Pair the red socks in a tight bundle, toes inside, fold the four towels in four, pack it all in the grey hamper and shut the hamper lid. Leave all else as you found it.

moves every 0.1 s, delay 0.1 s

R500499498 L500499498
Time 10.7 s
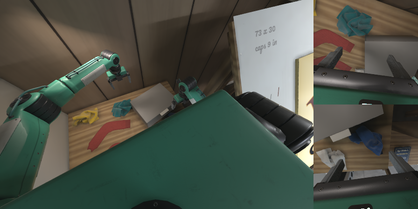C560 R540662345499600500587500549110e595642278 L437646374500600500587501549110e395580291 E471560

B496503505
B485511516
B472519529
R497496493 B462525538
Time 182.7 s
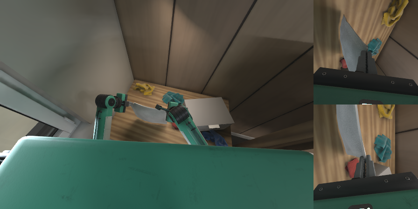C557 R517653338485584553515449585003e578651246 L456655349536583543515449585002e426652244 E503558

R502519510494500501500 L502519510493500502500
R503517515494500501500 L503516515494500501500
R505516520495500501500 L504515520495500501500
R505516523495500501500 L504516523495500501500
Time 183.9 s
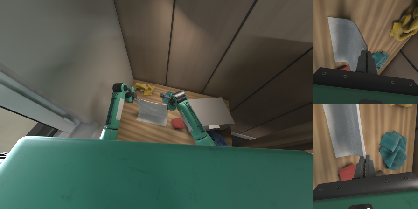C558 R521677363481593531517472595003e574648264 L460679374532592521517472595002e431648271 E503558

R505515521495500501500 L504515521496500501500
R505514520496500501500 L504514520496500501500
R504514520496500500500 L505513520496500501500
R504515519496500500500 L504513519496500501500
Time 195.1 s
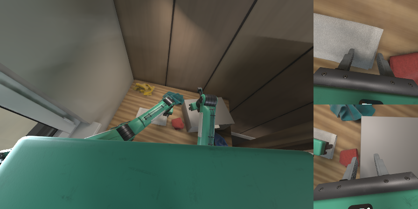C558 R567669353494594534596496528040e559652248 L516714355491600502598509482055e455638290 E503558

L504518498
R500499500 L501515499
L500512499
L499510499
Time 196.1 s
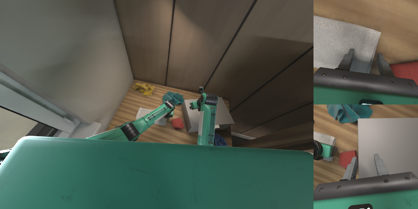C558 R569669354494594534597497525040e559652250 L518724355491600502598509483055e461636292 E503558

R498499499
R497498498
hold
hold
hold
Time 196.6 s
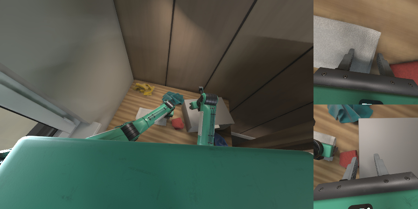C558 R568669354494594534597497525040e559652249 L518724355491600502598509483055e461636292 E503558

L498502499
L497503499499501499492
L496504500
L495503499500500499491
L495504500
L495504499500500500490
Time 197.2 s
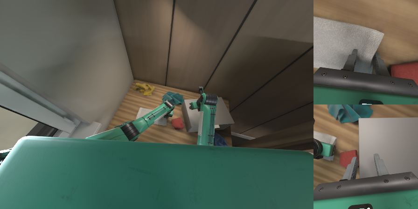C558 R568669354494594534597497525040e559652250 L517724355491600502598509482039e461636292 E503558

L494504499500500500490
L495505498500500499490
L493505499499500499490
L494505498499500499492
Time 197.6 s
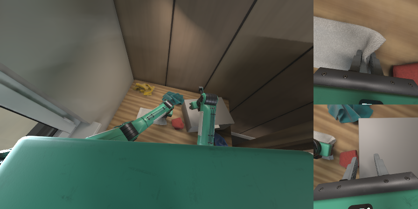C558 R568669354494594534597497525040e559652250 L515724356491600502598510482020e460637292 E503558

L493505498
L494506498500500500493
L493506498500500500493
L494506498499500500495
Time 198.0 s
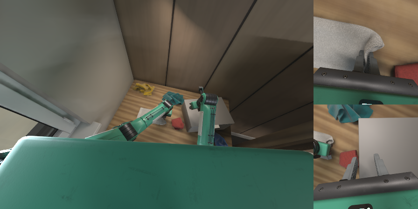C558 R568669354494594534597497525040e559652250 L514724356491600502598509482010e458637292 E503558

L494506498499499500495
hold
hold
R499499500 L494500498500500501500
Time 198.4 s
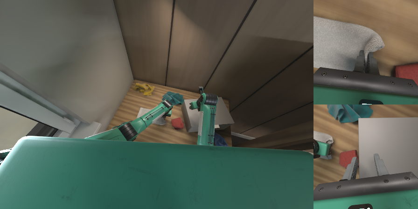C558 R568669354494594534597497525040e558652250 L514724356491600502598509482008e458637292 E503558

L493494498500500502500e493500502
L493489499500500502500
L495486500500500502500
L496485498500500502500
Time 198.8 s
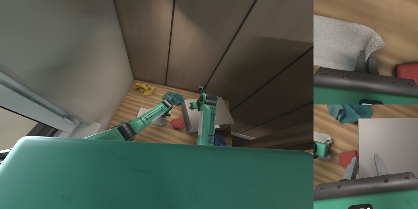C558 R568669354494594534597497525040e559652249 L512722356489599502598511482007e456638292 E503558

L498485498501500502500
L498491499501500502500
L498496500
hold
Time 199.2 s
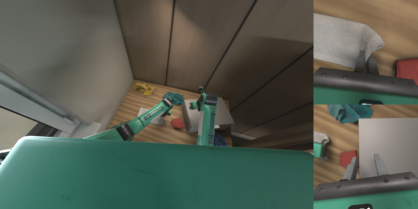C558 R568669354494594534597497525040e559652249 L512717355487599503597513482007e454638291 E503558

hold
hold
hold
L499499498
L498499498
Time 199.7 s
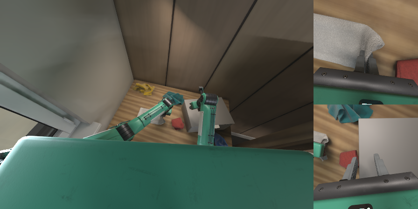C558 R568669354494594534597497525040e559652249 L511716356486599503597514482007e454638291 E503558

hold
hold
hold
L495490500499500498500
L489482501499500495500
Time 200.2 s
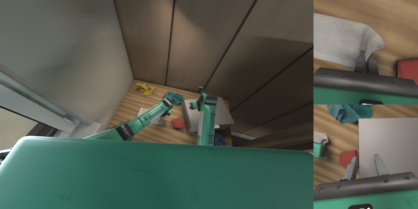C558 R568669354494594534597497525040e559652249 L511717355486599503597514482007e454638291 E503558

L484479503499500493500
L483482502499500492500
L481483503498500490500
L479485503497500488500
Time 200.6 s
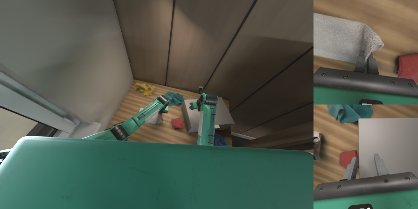C558 R568669354494594534597497525040e559652249 L506709356495600501598505482007e445641289 E503558

L476488504497500487500
L475491503498500487500
L474493504498500487500
L474495504497500487500
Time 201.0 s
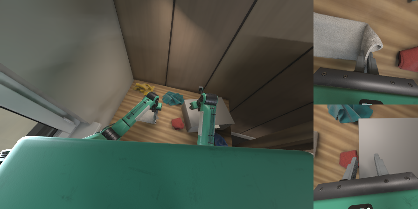C558 R568669354494594534597497525040e559652249 L497704358513599498598487482006e433642286 E503558

L474496505498500487500
L474498504498500487500
L474503504498500487500
L475506504498500487500
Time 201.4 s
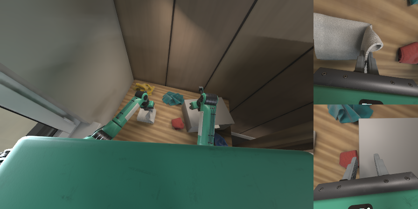C558 R568669354494594534597497525040e559652249 L486703360531595494594469483006e424643282 E503558

L476509504498500488500
L477510504498500488500
L479513503498500488500
L481514503498500489500
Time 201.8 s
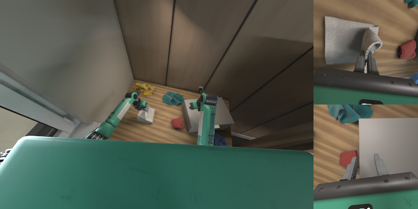C558 R568669354494594534597497525040e559652249 L476707362547588492587453484006e418643281 E503558

L483515502498500491500
L486514502499500492500
L488514502499500494500
L491513502499500495500
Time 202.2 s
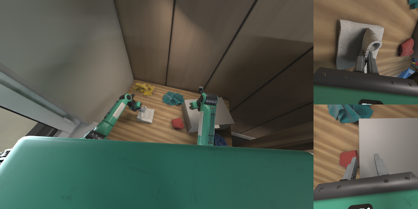C558 R568669354495594534597497525040e559652249 L469713363558581489579441486006e417642282 E503558

L493512501499500496500
L494512500500500497500
hold
L499502499
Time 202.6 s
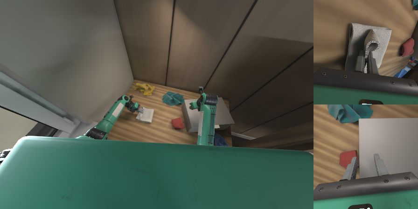C558 R568669354495594534597497525040e559652249 L465719364563577488575436486006e418640286 E503558

hold
hold
hold
hold
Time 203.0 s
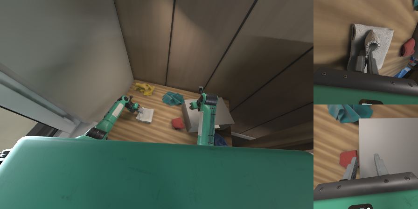C558 R568669354494594534597497525040e559652249 L465720364563577489575436486006e418640286 E503558

L501499499
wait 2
L501498499500500500504
L501497499500500500511
L500497499500500501500
L498497499500500502500
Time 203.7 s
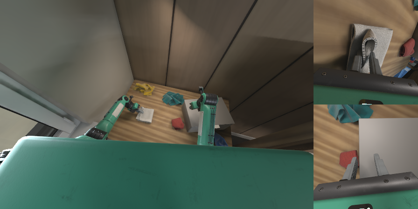C558 R568669354495594534597497525040e559652249 L465720364563577488575436486017e418640286 E503558

L494498500501500504500
L489498501502500506500
L484498502502500508500
L481498503501500508500
